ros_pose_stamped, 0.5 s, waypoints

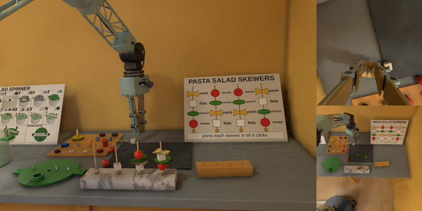R 790 590 58, 1 0 -100, -83 -55 -1, 30. Base. Camera 405 -496 404, 40 89 -21, 90 -42 -6
pose: {position: {x: 0.7895, y: 0.5898, z: 0.0578}, orientation: {x: -0.881, y: 0.473, z: -0.003, w: 0.002}}
gripper: {position: 0.0296}
base: {forward: 0.0000, left: 0.0000, turn_left: 0.000}

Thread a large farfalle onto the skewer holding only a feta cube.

pose: {position: {x: 0.7281, y: 0.4835, z: 0.1053}, orientation: {x: -0.878, y: 0.478, z: -0.001, w: 0.000}}
gripper: {position: 0.0000}
base: {forward: 0.0000, left: 0.0002, turn_left: 0.000}
